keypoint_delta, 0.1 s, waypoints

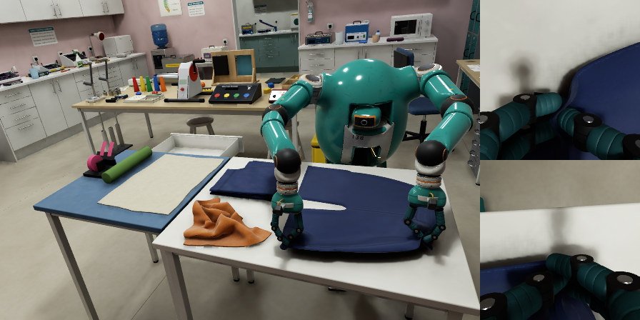R 74 619 773, -7 98 -19, -92 1 38, 0, tips 0 -1 143, 12 -2 144, -12 11 145. L 451 625 748, -8 97 -22, -93 1 37, 0, tips 0 6 142, 12 -7 144, -12 -7 144. Base. Camera 1476, -4 41 91, 99 10 0

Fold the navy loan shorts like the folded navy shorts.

R500489504501499498501499498t500526481i500481488m500477489 L502490502498499502498500502t500478486i500518490m500520490 B500500500
